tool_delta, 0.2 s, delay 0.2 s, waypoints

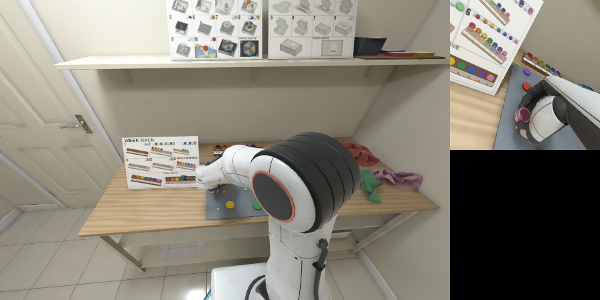R -55 690 514, 0 100 1, 24 -1 97, 29, tips 21 40 176, 34 90 177, 9 91 177, -14 57 90, -30 56 81. Base. Camera 736, 0 63 78, 100 0 0

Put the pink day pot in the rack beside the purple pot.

R500501490500500500485t501515496i499492498m500493498r500500496l501501498 B500500500
